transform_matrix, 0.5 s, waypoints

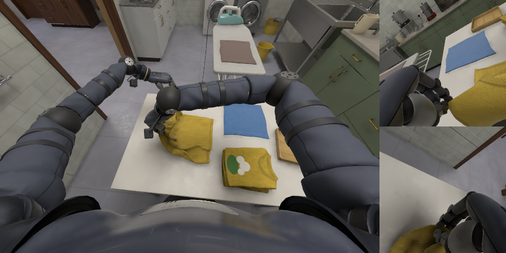R 392 121 170, -2 -17 -98, 40 90 -17, 0, tips 17 45 122, 19 60 126, 4 56 125, -13 51 122, -28 53 109. L 615 99 172, -3 -30 -95, -18 94 -29, 0, tips 14 -50 121, 24 -56 126, 4 -52 124, -13 -49 122, -28 -50 109. Base. Head 0 57. Camera 120 0 632, 54 0 -84, 0 -100 0
right matrix: -0.918 0.396 -0.018 0.392 0.393 0.903 -0.175 0.121 -0.053 -0.167 -0.984 0.170; gripper: 0.000; thumb: 0.017 0.045 0.122; index: 0.019 0.060 0.126; middle: 0.004 0.056 0.125; ring: -0.013 0.051 0.122; little: -0.028 0.053 0.109
left matrix: -0.983 -0.180 -0.029 0.615 -0.163 0.940 -0.298 0.099 0.081 -0.289 -0.954 0.172; gripper: 0.000; thumb: 0.014 -0.050 0.121; index: 0.024 -0.056 0.126; middle: 0.004 -0.052 0.124; ring: -0.013 -0.049 0.122; little: -0.028 -0.050 0.109
base: 0.000 0.000 0.000
head: 0.001 0.999

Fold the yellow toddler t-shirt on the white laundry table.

right matrix: -0.924 0.381 -0.015 0.394 0.378 0.909 -0.174 0.178 -0.052 -0.167 -0.985 0.118; thumb: 0.019 0.067 0.111; index: 0.020 0.040 0.118; middle: 0.004 0.049 0.121; ring: -0.013 0.052 0.122; little: -0.028 0.055 0.109
left matrix: -0.983 -0.184 -0.030 0.619 -0.166 0.938 -0.303 0.152 0.083 -0.292 -0.953 0.122; thumb: 0.019 -0.068 0.111; index: 0.020 -0.039 0.118; middle: 0.004 -0.047 0.121; little: -0.028 -0.051 0.109
base: 0.000 0.000 0.001
head: -0.002 0.999
